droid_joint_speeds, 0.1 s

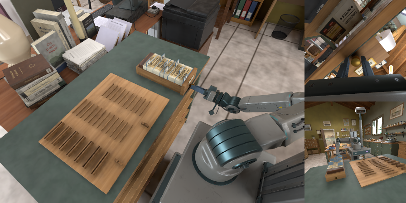R joints 134 84 41 121 61 45 -139, 275 -358 14, 100 -3 1, 2 79 61, 31. Torso joints 564. Base. Camera 156 260 697, 32 -50 -81, -86 -52 -2

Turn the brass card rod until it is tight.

[-0.27, -0.20, -0.27, -0.01, 0.33, 0.34, 1.84, 0.75, 0.000, 0.000, 0.000, 0.00]
